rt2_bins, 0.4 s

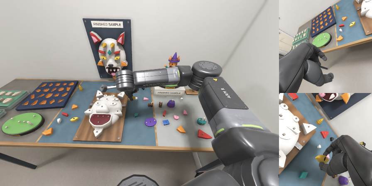R 496 -137 131, -5 -19 -98, 97 -26 0, 9, tips 15 31 124, 15 65 125, 7 45 63, -10 43 56, -22 41 51. L 274 420 225, 0 0 -100, -100 0 0, 24, tips 15 -20 124, 15 -74 125, 6 -44 74, -10 -40 66, -21 -39 59. Base. Camera 89 -28 552, 69 -27 -68, -35 -94 1

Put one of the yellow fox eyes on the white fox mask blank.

0 155 195 128 129 128 131 255 128 128 128 128 128 128 128 128 128 128 128 128 128 128 128 128 128 128 128 128 128 190 128 128 128 128 128 128 128 128 128 128 128 128 128 128 128 128 128 128
